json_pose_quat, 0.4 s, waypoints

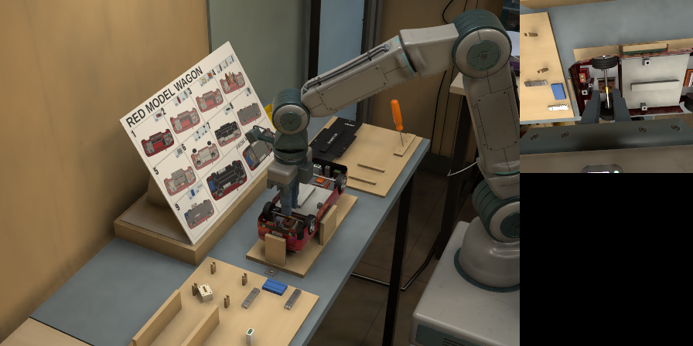R 455 202 120, 1 0 -100, 1 -100 0, 18. Camera -48 1219 983, 40 -72 -57, -88 -48 -2
{"arm": {"position": [0.455, 0.202, 0.120], "rotation": [0.001, -1.000, -0.005, -0.003], "gripper": 0.018}}

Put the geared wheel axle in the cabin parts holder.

{"arm": {"position": [0.456, 0.201, 0.098], "rotation": [0.000, -1.000, -0.005, -0.007]}}
